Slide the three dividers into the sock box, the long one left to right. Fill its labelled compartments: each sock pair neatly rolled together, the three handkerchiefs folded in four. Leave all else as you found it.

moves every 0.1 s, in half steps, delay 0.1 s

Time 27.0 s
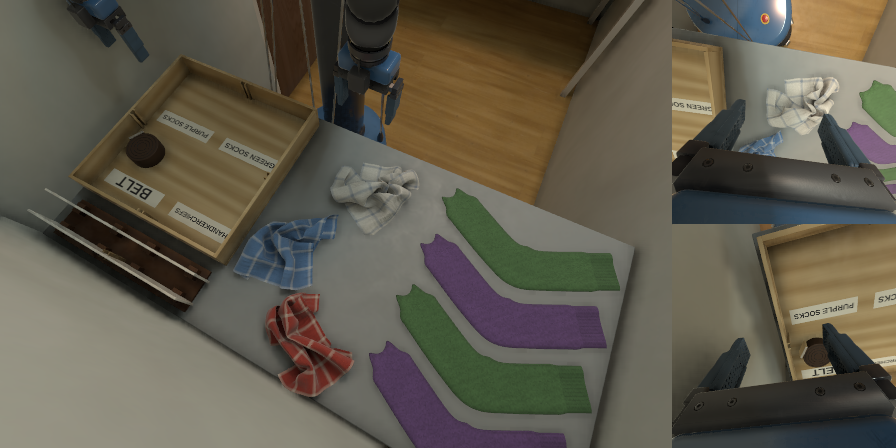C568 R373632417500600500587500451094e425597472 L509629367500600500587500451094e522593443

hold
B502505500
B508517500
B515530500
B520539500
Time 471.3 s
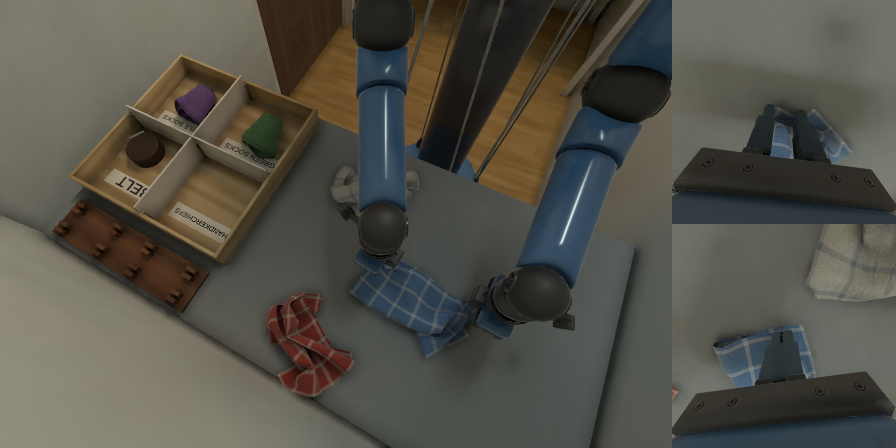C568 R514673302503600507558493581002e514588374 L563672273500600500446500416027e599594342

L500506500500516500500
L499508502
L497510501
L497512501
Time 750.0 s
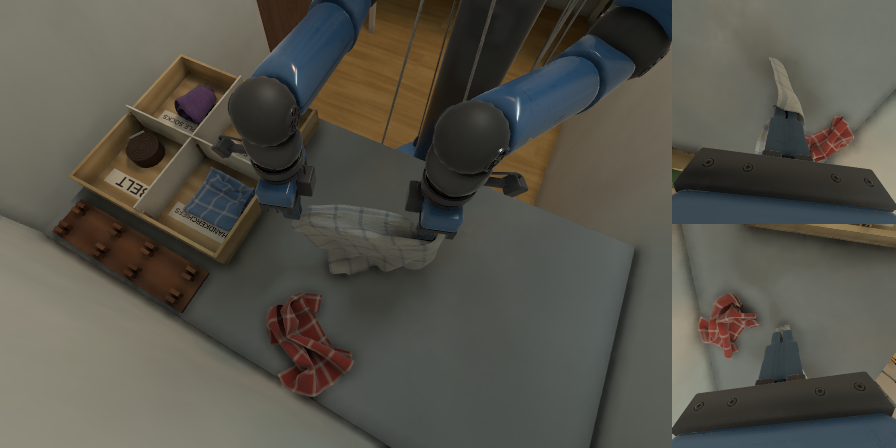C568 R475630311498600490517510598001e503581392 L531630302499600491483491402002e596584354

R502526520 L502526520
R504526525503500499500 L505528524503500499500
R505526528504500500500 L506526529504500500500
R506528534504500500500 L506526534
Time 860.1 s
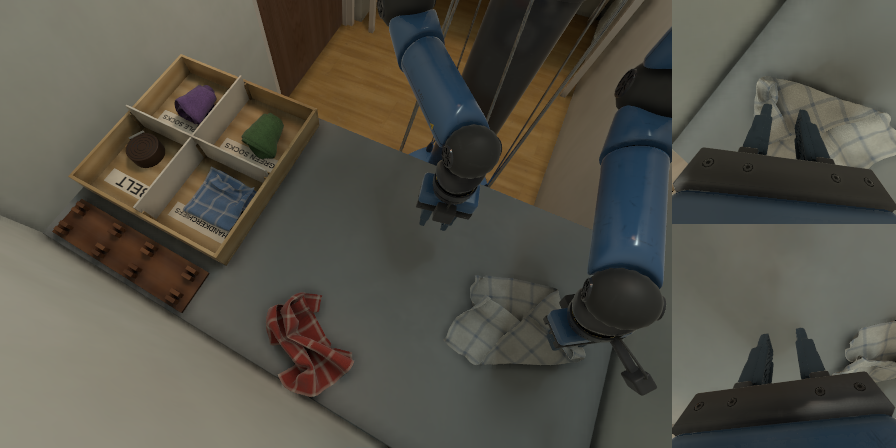C568 R543657317499600495596500472032e526596398 L593660260520597484402519490032e613596342

L430494501507516511500
L431496504507518511500
L432498502508518509500
L438502503509516508500
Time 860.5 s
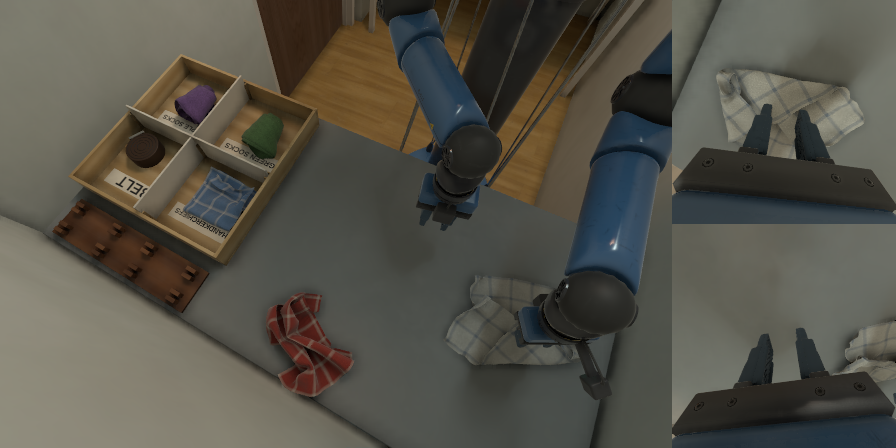C568 R543657317499600495596500472032e526596398 L578659261511599488401512504032e609595337

L442504504509516508500
L444506505508518507500
L444510505508518507500
L444514505508518507500
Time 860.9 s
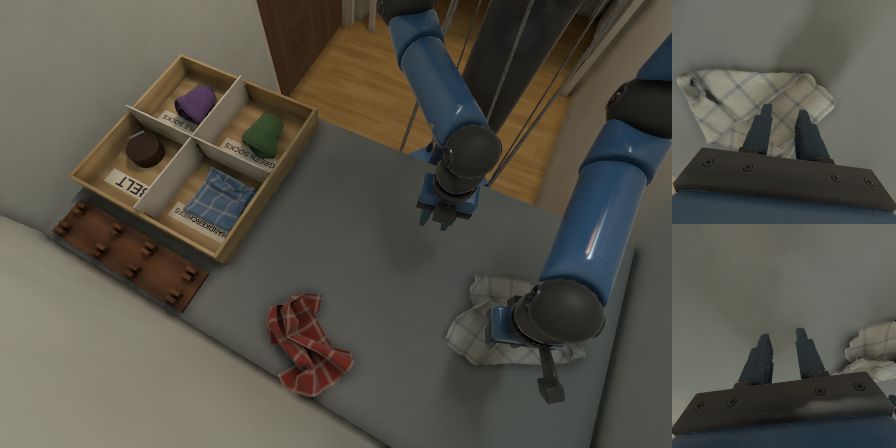C568 R543657317499600495596500472032e526596398 L565661261505600494402506518032e605593332

L446516506509518505500
L448518507509518505500
L453518505508516507500
L471512502504510505500
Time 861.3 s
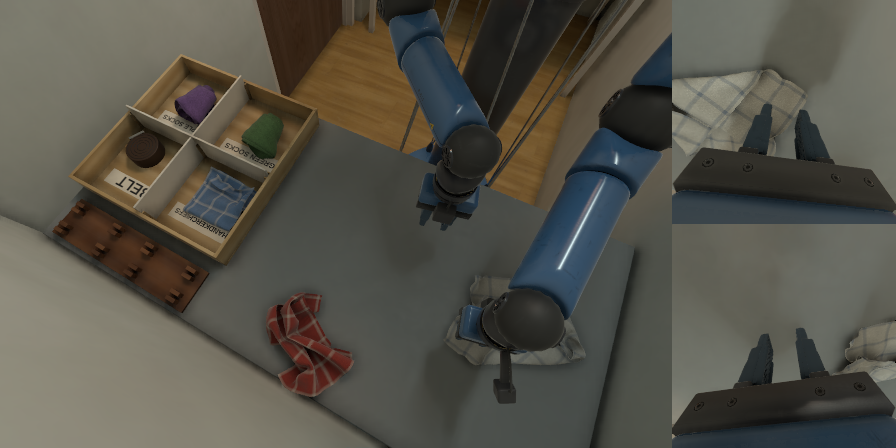C568 R543657317499600495596500472032e526596398 L553665263501600499405501531032e599591327

L491502499
hold
hold
L501516494500504500500
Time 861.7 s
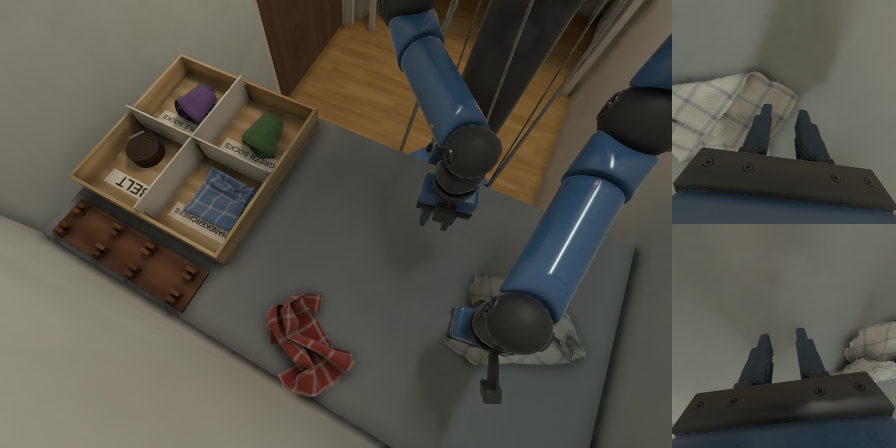C568 R543657317499600495596500472032e526596398 L552665263500600500405500533032e598590326

L502532485499508497500
L502534485499510495500
L503528490498512496500
L502522497
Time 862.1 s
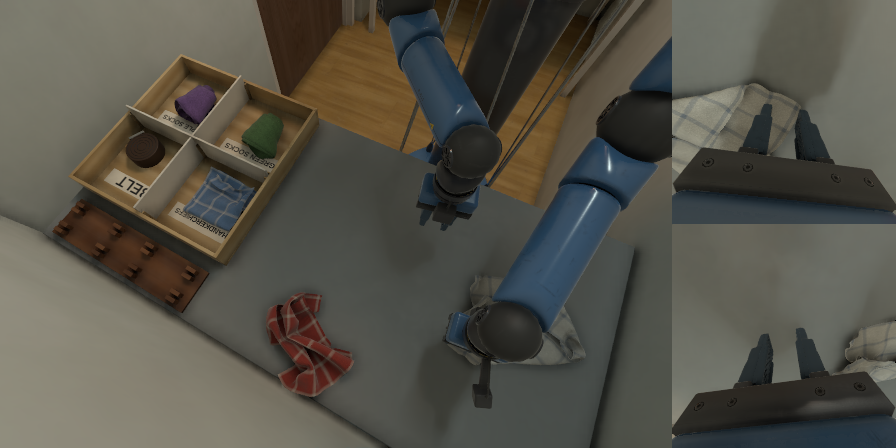C568 R543657317499600495596500472032e526596398 L553672260503600499408503540032e596588322

L500520500
L500516500
L500512500
hold
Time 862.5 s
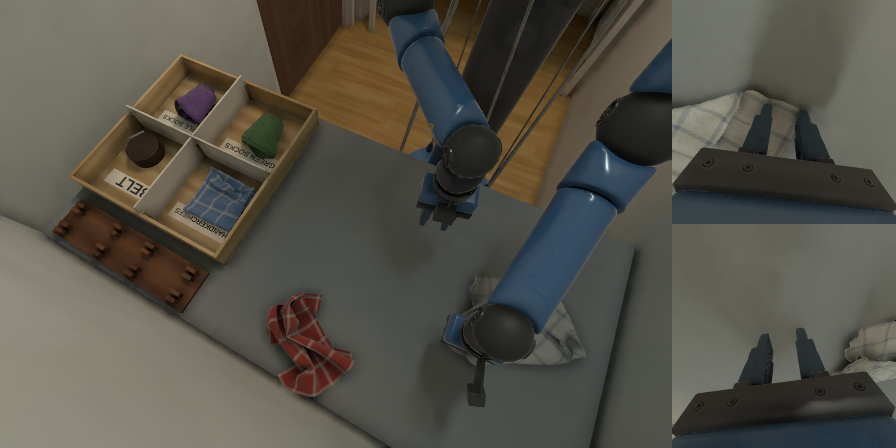C568 R543657317499600495596500472032e526596398 L553676260502600499408503540032e594588321

hold
hold
hold
L502502501
L502504501
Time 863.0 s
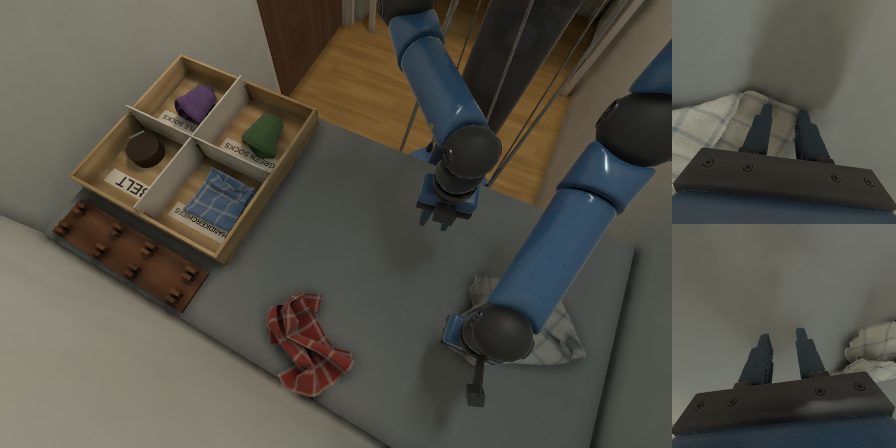C568 R543657317499600495596500472032e526596398 L553676260502600499408503540032e594588321

L500506500
L498506499
L500506500
L502508501
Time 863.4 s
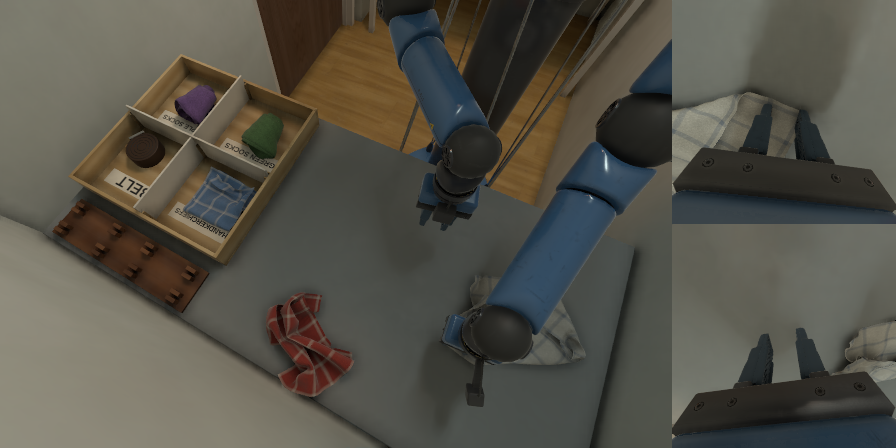C568 R543657317499600495596500472032e526596398 L553677260502600499408503540032e594587320

L502506501
hold
L503506499501500498493
L505506499
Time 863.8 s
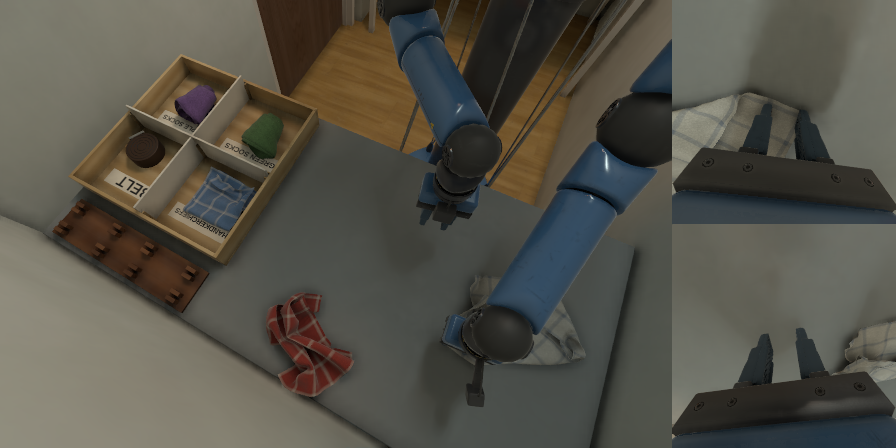C568 R543657317499600495596500472032e526596398 L553677260502600499408502540032e594587320

L507506500499500497490
L508506498
L508504498499500497490
L510506499500500500490
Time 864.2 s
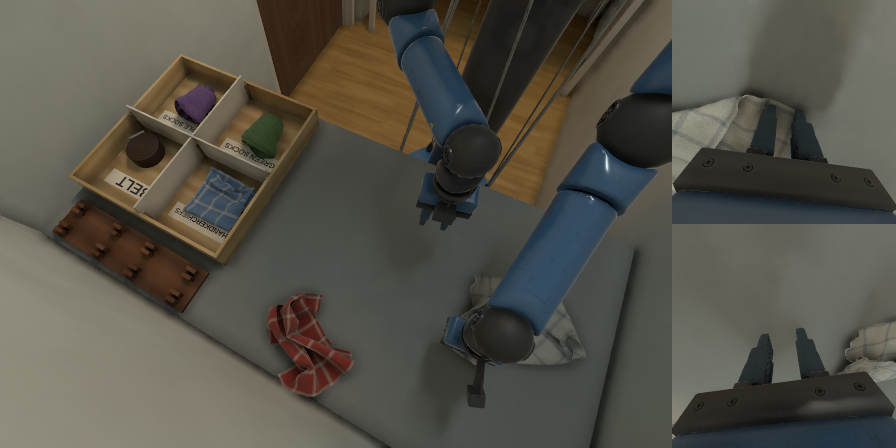C568 R543657318499600495596500472032e526596398 L553677259503600499409503540016e594587320

L510506499500500500494
L513506498501500498494
L510506499499500497495
hold
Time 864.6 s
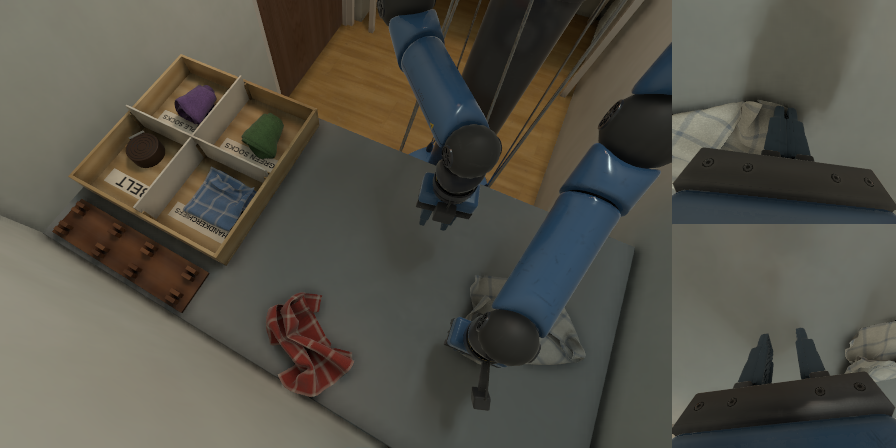C568 R543657317499600495596500472032e526596398 L555678258502600499408503540003e595587320

L504506500
L504508500
hold
hold
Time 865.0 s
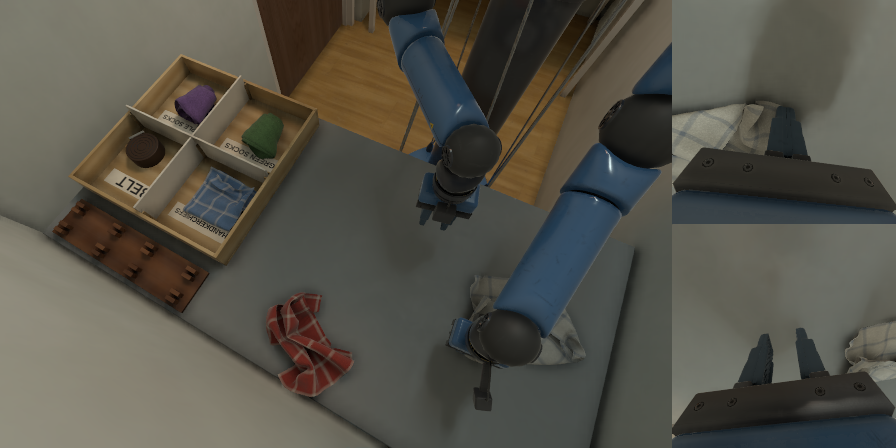C568 R543657318499600495596500472032e526596398 L555678258503600498408503540000e595587320

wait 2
L501508503500500500510
L500506504500500500509
L496506507501500498516
L494506506
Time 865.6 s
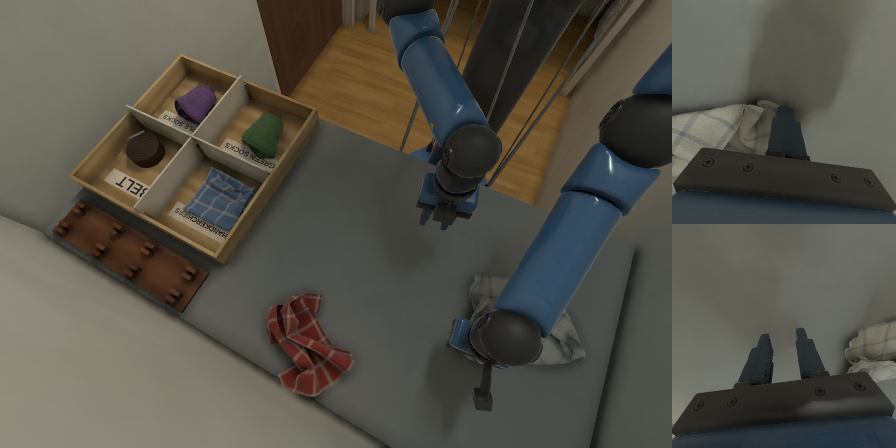C568 R543657317499600495596500472032e526596398 L555677258503600498408503540008e595587320

L493506505500500500514
L493506505
L492506507500500500516
L492506507
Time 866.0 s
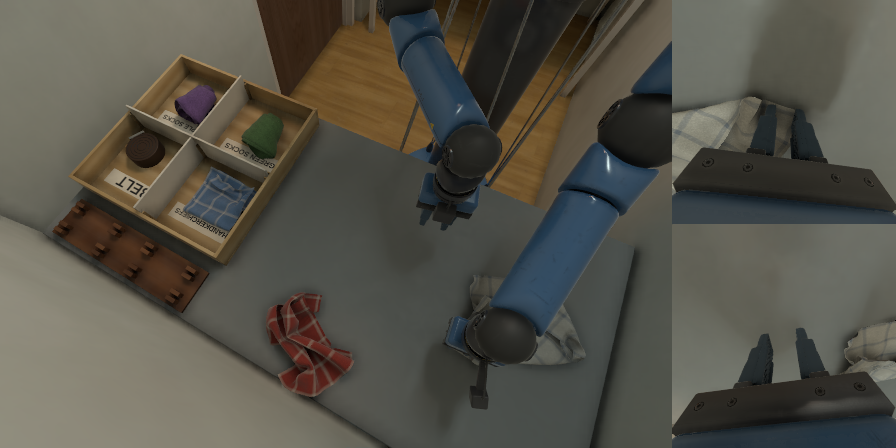C568 R543657317499600495596500472032e526596398 L554677259503600498408503540030e594587320

L494506506
hold
hold
L501504503
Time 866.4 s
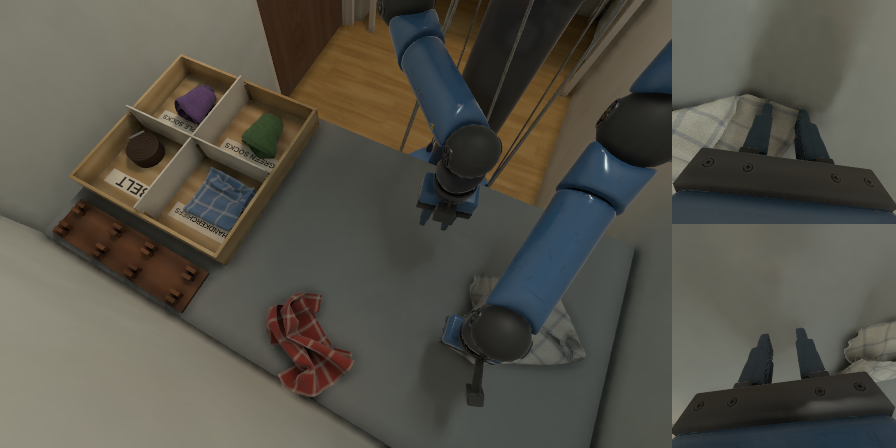C568 R543657317499600495596500472032e526596398 L552677260502600498408503540032e594587320

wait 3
L501506503502502501500
L502506501503502502500
L502506501503500502500
L502508501
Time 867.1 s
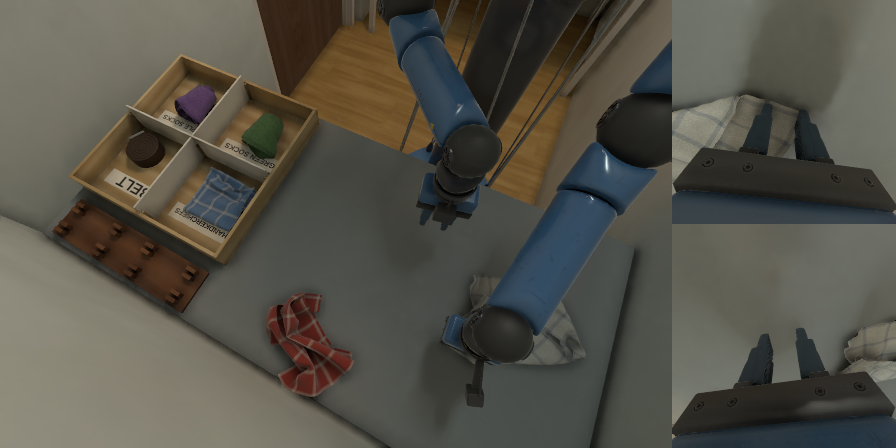C568 R543657317499600495596500472032e526596398 L552678260501600500409501540032e594587319

hold
L502506501
hold
L502506501500500500493
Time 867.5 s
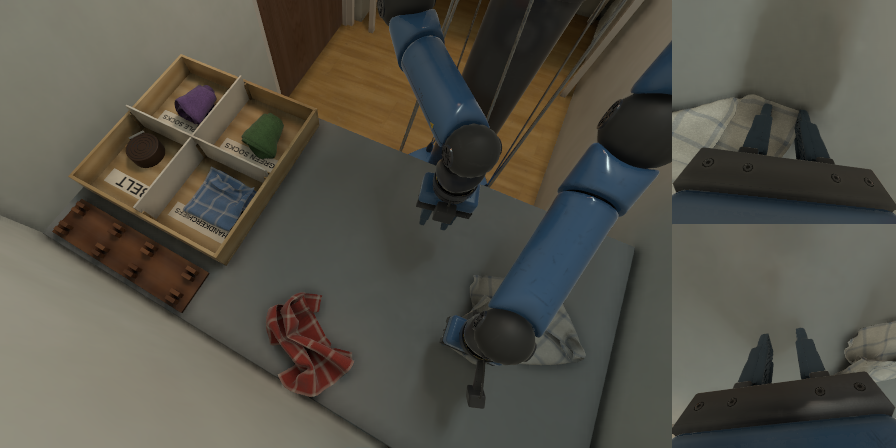C568 R543657318499600495596500472032e526596398 L552678260500600500409500540032e594587319

hold
L504506500501500498490
L507506500
L508506498500500500491
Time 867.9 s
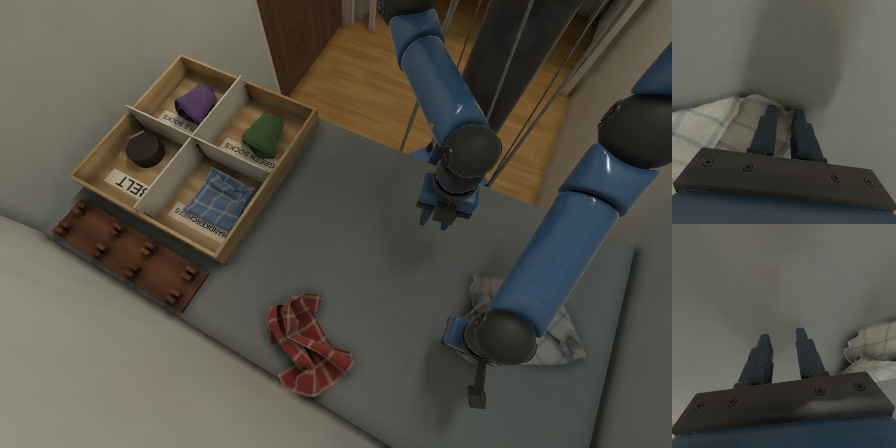C568 R543657317499600495596500472032e526596398 L553678259501600500408500540022e594587319

L510506499
L509506501500500500493
L510508499501500498494
L511508497501500498495
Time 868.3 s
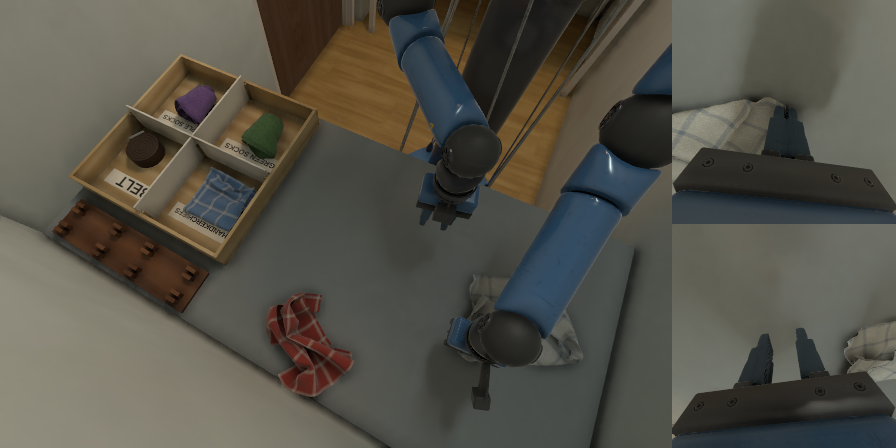C568 R543657317499600495596500472032e526596398 L554678259500600500408500540003e595587319

L510508499
hold
hold
L503506502
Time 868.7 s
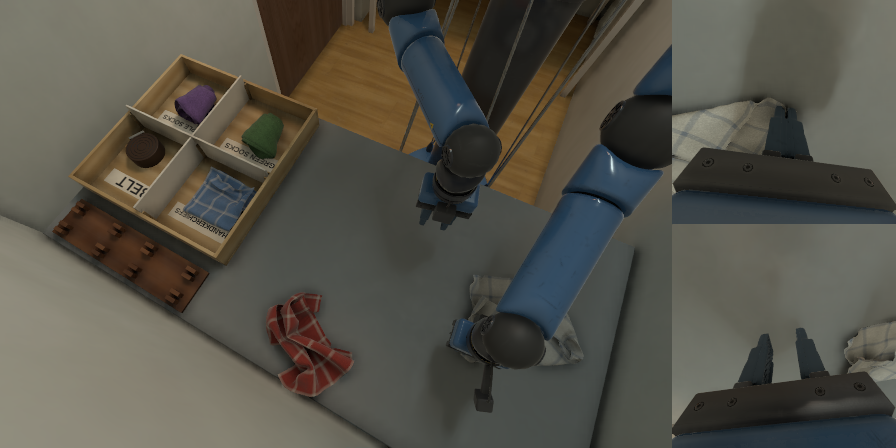C568 R543657318499600495596500472032e526596398 L555678258500600500408500540002e595587319

hold
hold
R501500498 L503492502
L506478501500498500500
R504500498 L504470498500496500500
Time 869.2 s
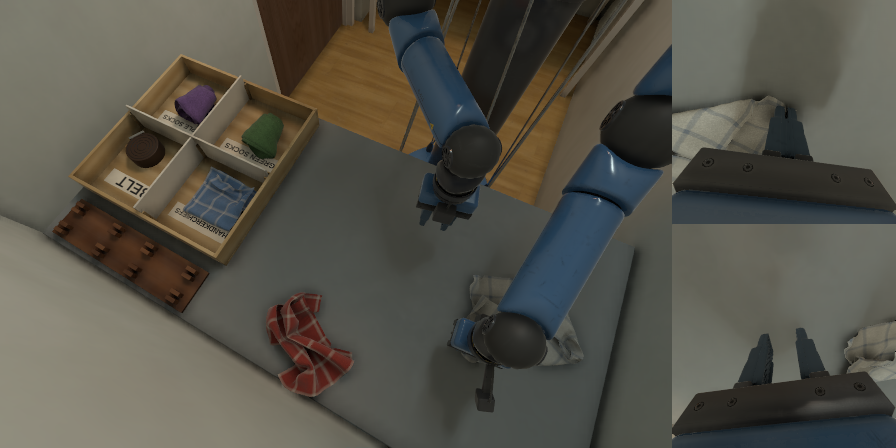C568 R543657317499600495596500472032e526596398 L556675258500600500408500540002e597588321

R506500497 L504468498500494500500
R514502492500498500500 L509468496503488499500
R520504486500496500500 L515470495504482500500
R530506476500494500500 L520470489504478500500
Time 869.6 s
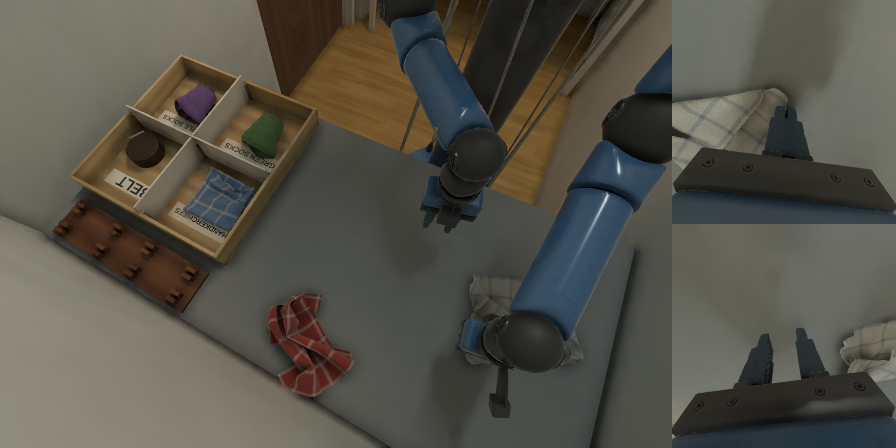C568 R546657315499600495597500474032e527596396 L558668257500600502405500531002e598589322

R537506468500494500500 L527472486505478499500
R540508467500496500500 L530476485505480499500
R540510467500496500500 L531480486504480498500
R537508468500496500500 L529484487504478498500
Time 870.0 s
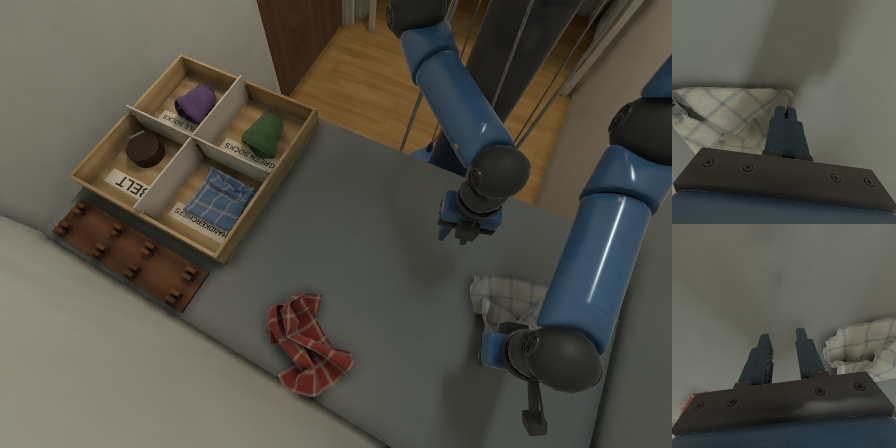C568 R554659308499600495597500478032e530594387 L564663254501600505401500516002e601589321

R533508471500496500500 L528490488504478500500
R532508472 L527492490504478500500
R532510472498496499500 L527492490504476500500
R532510472 L529494489505476499500
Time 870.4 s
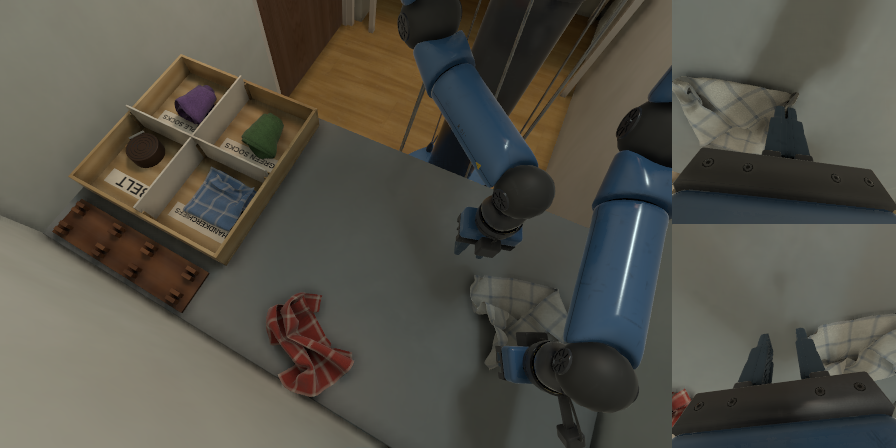C568 R561662302499600495598500480032e534592379 L570661252499600509400499498002e602589319

R532510472500496500500 L529496489505478499500
R531510470 L530496488504478500500
R529510473500498500500 L529496489504480500500
R519506483 L519498495503488499500
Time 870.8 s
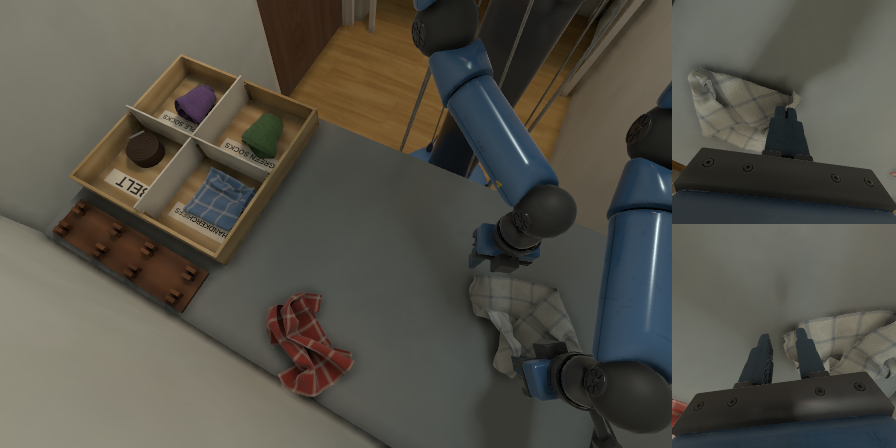C568 R568664295498600495598501482032e539588370 L577660249498599512402500481002e605588316

R506502494499498497500 L505500499
hold
hold
hold
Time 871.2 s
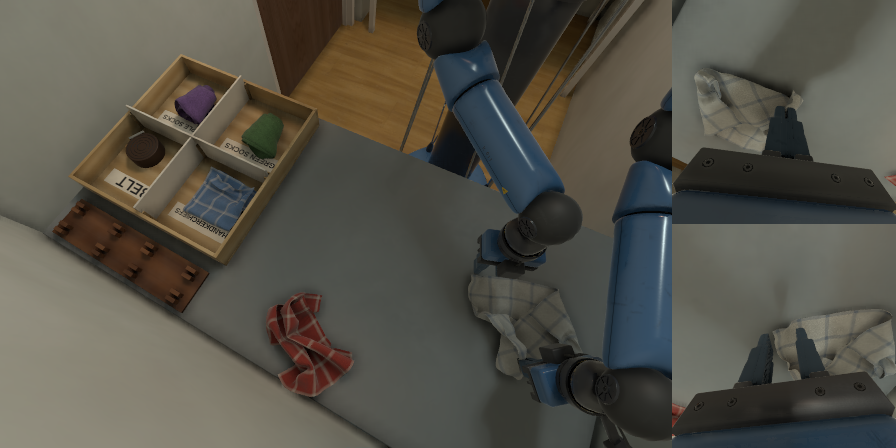C568 R569664295500600495599499483032e539587370 L577660249498599512402500480002e605588316

hold
R502514492502500501500
R503528483506498501500
R503530483507498500500
